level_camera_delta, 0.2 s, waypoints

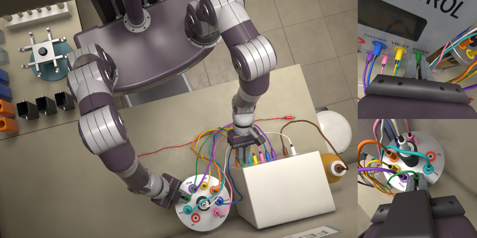R 20 1106 -98, 58 77 -28, -43 -1 -90, 12. L 228 1147 28, 9 63 -77, -96 -16 -24, 12. Base. Camera 1343, 0 99 15, 100 0 0

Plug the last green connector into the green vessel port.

R501499499500500499488 L499500502500500501488 B500500500
